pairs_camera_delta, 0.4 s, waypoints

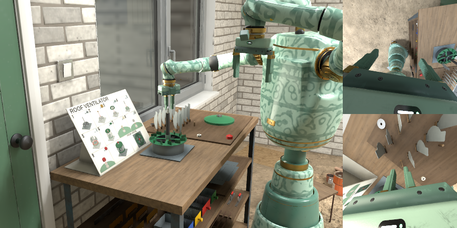R -12 -37 1809, 0 96 29, 87 -15 47, 22. L 258 -122 1089, 0 96 28, -69 -20 69, 110. Base. Camera 621, 0 -96 -28

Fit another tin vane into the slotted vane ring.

R: position x=+32 y=+14 z=+22 rotation rx=+0.0 ry=-0.3 rz=-0.1 | L: position x=+0 y=+0 z=+0 | base forward=+0 left=+0 turn_left=+0.0
